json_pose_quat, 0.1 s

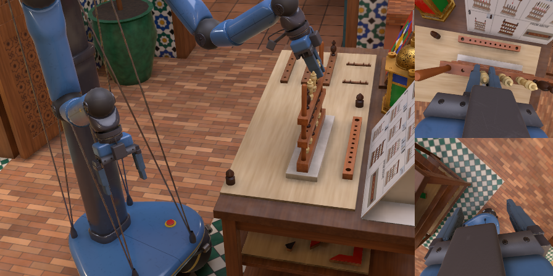R 417 -358 967, 27 -11 -96, -39 -92 0, 94. L 708 190 1095, 41 11 -90, 27 -96 0, 18. Base. Camera 1334 -1190 1890, -50 66 -55, 83 56 -8
{"right": {"position": [0.417, -0.358, 0.967], "rotation": [0.029, 0.969, -0.199, 0.145], "gripper": 0.094}, "left": {"position": [0.708, 0.190, 1.095], "rotation": [0.030, -0.967, -0.131, -0.217], "gripper": 0.018}, "base": [0.000, 0.000, 0.000]}

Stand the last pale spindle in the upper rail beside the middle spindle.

{"right": {"position": [0.417, -0.358, 0.968]}, "left": {"position": [0.706, 0.190, 1.089], "rotation": [0.031, -0.963, -0.131, -0.232], "gripper": 0.000}}
